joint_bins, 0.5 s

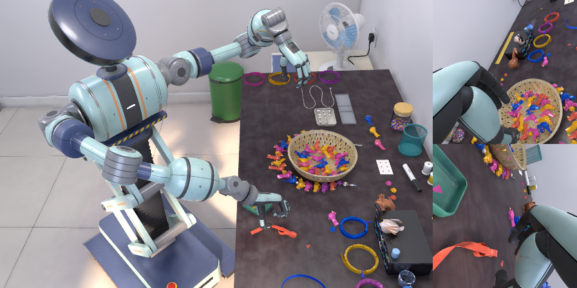R joints 101 -2 -126 70 -114 18 -169, 660 141 58, 56 -6 -83, 14 99 3, 28, tips 16 17 106, 16 77 107, 6 43 74, -10 40 66. L joints 16 82 26 115 85 -97 22, 413 472 319, 0 0 -100, -100 -1 0, 39, tips 15 -20 124, 21 -74 125, 4 -74 126, -12 -74 122. Torso joints 287. Camera 1206 -488 1133, -60 46 -66, 66 75 -8

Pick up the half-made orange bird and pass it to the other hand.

127 114 112 113 126 117 129 74 128 128 128 128 128 128 128 128 128 128 128 128 128 128 128 128 128 128 128 104 128 128 128 128 128 128 128 128 128 128 128 128 128
